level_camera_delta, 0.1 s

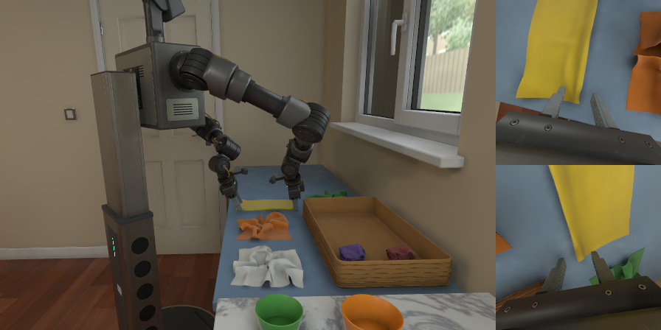R 198 468 1257, 15 93 34, 3 -34 94, 48. L -47 465 1263, 37 91 18, -1 20 -98, 48. Base. Camera 1299, 0 22 98, 100 2 0

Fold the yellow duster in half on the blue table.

R493477504500500500500 L504478511500500500499 B500500500
